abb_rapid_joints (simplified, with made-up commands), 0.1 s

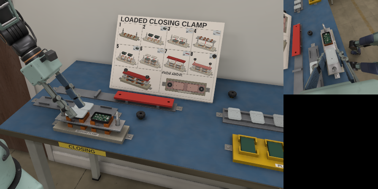R joints -39 20 5 129 -41 54 -35, 351 102 87, 19 -52 -83, -94 -34 0, 42. Torso joints 319. Base. Camera -45 -455 549, 68 50 -54, 59 -81 0
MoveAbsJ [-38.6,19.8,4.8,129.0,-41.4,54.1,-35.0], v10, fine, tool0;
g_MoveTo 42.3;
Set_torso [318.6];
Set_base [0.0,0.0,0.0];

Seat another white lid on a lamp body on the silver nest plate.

MoveAbsJ [-38.4,20.0,4.6,129.0,-41.9,53.7,-34.7], v10, fine, tool0;
g_MoveTo 36.5;
Set_base [0.1,-0.1,0.0];
